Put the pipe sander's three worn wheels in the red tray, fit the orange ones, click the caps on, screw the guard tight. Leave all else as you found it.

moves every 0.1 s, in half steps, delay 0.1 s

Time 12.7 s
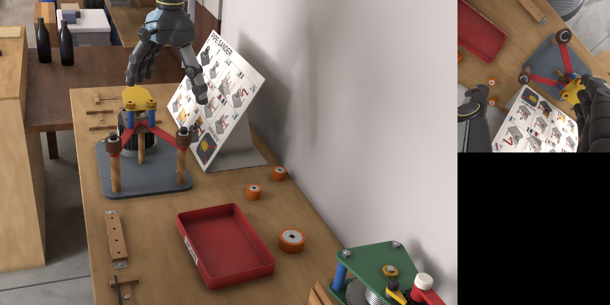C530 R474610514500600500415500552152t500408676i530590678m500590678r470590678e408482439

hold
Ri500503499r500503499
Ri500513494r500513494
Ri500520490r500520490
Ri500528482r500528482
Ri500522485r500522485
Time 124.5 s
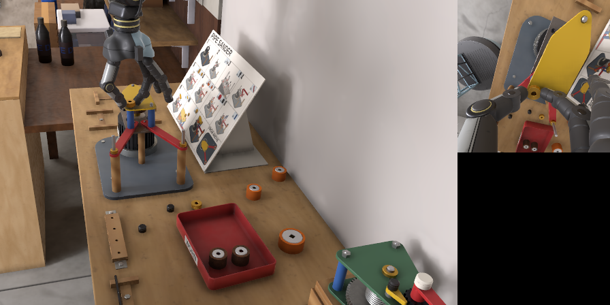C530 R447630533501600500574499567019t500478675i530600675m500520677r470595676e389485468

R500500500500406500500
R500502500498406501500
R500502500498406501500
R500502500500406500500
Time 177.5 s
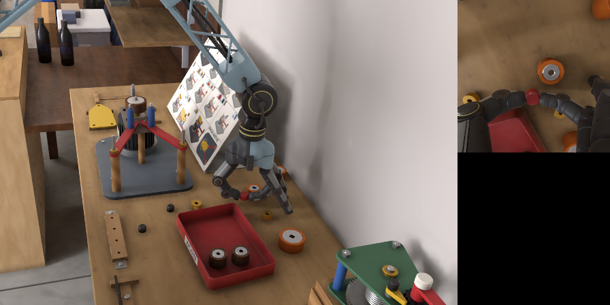C530 R524676498500600500600500499019t500476658i530601673m500518660r470607671e446524478

Ri500505497r500502499
Ri500505497
hold
hold
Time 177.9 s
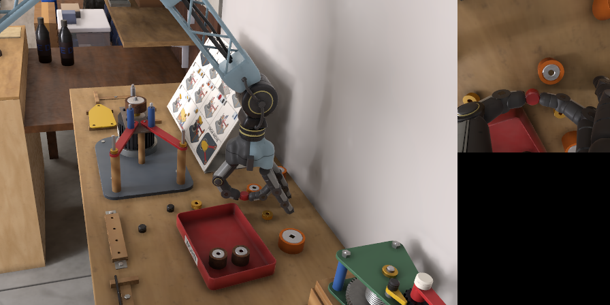C530 R524676498500600500600500499019t500476658i530607670m500518660r470608670e446524478

R500508500i500507495r500503498
R500514500i500507495
R500520500i500507495
R500520500i500507495r500503498
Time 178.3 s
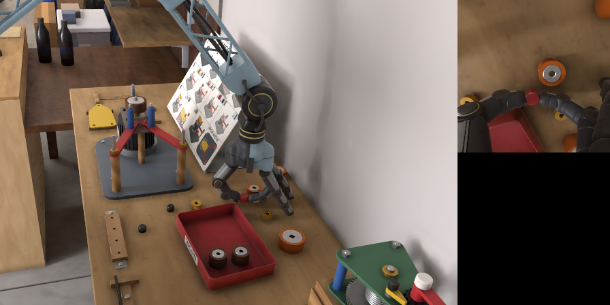C530 R524677498500600500600500499019t500476658i530615665m500518660r470609669e446525478

R500520500i500507495r500503498
R500518500i500507494r500503498
R498514501
Ri500502498r500503498
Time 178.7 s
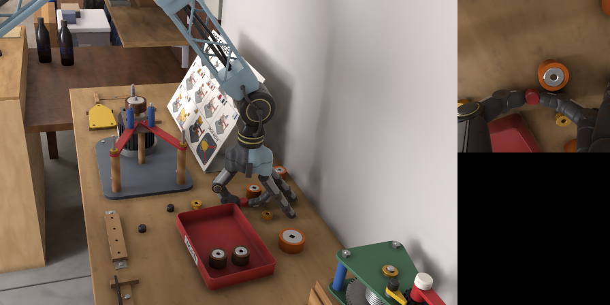C530 R524681498502600500600498498019t500476658i530622659m500518660r470615665e447527479

Ri500503498r500503498
Ri500503498
Rt500502499m500496498
R500504500t500501500i500499501m500499500r500499501
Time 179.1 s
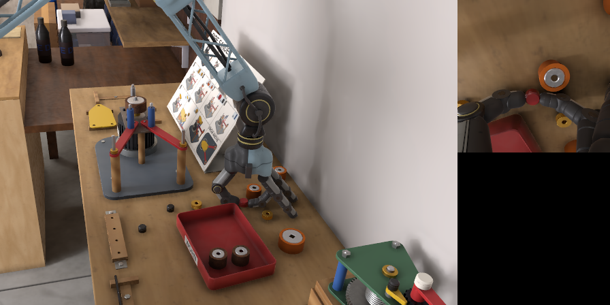C530 R524681498501600500600499499019t500476657i530624658m500518660r470618663e447527479

R500502500t500499500i500498502m500500501
Rm500501500
Rt500499500i500499501m500501500r500498502
R500502500t500499500m500502500
Rt500497500m500504500
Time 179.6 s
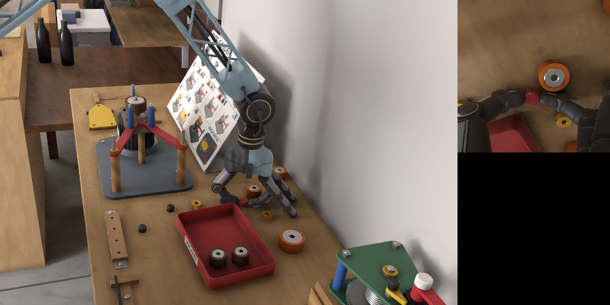C530 R524681498501600500600499499022t500474657i530622660m500519660r470618663e448527479

Rt500492500i500501499m500510500r500501500
R499496498t500487502i500502498m500514500r500503498
R497478499t500484504i500503497m500518500r500502498
R498454501t500486509m500515505r500505495
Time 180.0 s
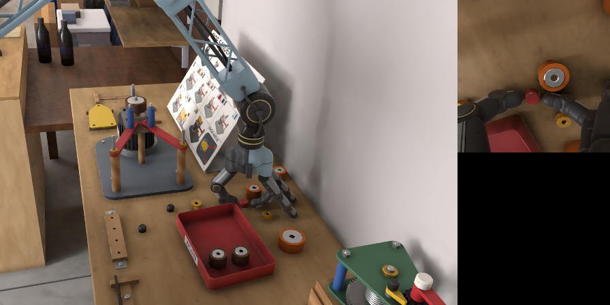C530 R524681498501600500600499499036t500469658i530621660m500527660r470619662e448527479

R488430503501498502500t500490513i500505496m500510511
R474414505500494500500t500493514m500506514
R448404508500490500500t500493510m500507513
R423402515498486501500i500501499
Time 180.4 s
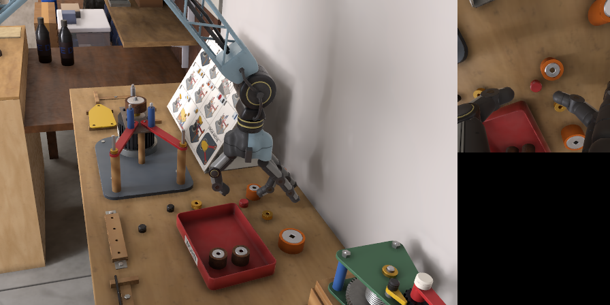C530 R521668499500600500600500501067t500454670i530624658m500544670r470624658e441518476

R405408520498484501500t500498502
R398416527499484503500
R392424533499484503500
R392430540499482503500t500500499
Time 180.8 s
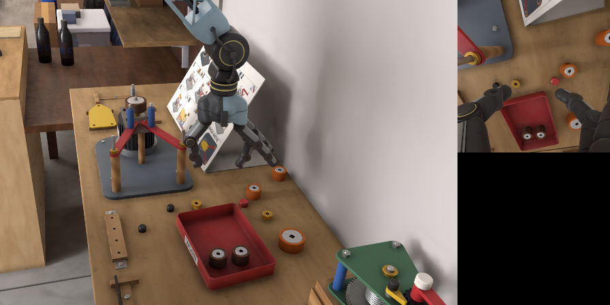C530 R503649503501600501599499511077t500448676i530625657m500549678r470624657e424501472

R392436550498482501500
R395440558498482501500
R397446569499480503500
R403452579499480503500
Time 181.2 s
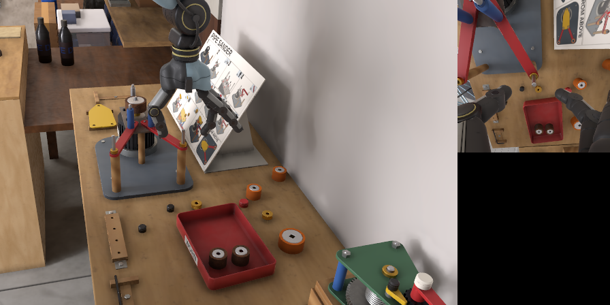C530 R481635512501600501597499524077t500449675i530625657m500549678r470624657e406490467

R408458590499482503500
R413466601498482501500
R422478607498482501500
R430494611499484503500
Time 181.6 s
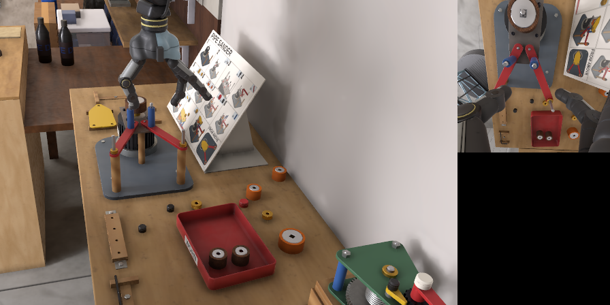C530 R462626530501600500593499537077t500448675i530625657m500549678r470624657e395486467

R441516609501486502500
R450536598500488500500
R466550568500490500500
R483550535501494502500
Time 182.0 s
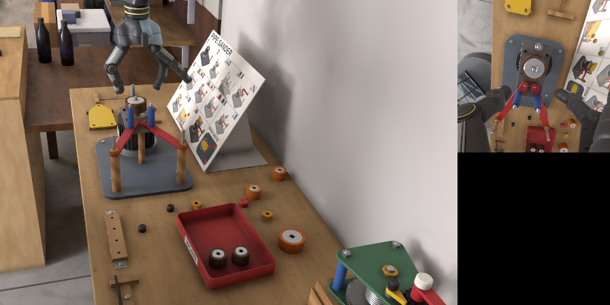C530 R449628552500600500589500546077t500448675i530625657m500549678r470624657e392491478

R497532509
hold
hold
hold
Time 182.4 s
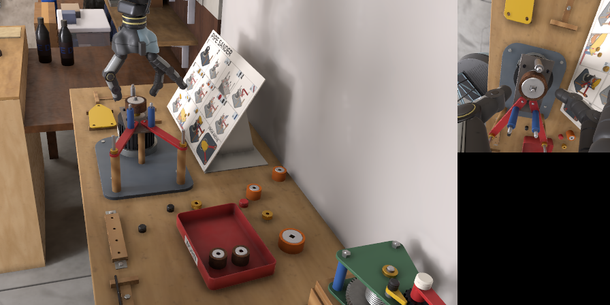C530 R447635556500600500587500549077t500448675i530625657m500549678r470624657e394494483

hold
hold
R500512500t500504499m500496498
R502524499t500505497m500495496
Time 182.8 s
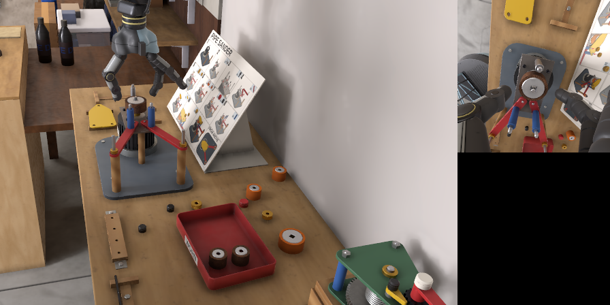C530 R447635556500600500587500549077t500448675i530625657m500549678r470624657e394494483

R502530499t500506496m500495495
R500528500t500506493m500495493
R499528498t500505493m500495493
R499526498t500504492m500496492
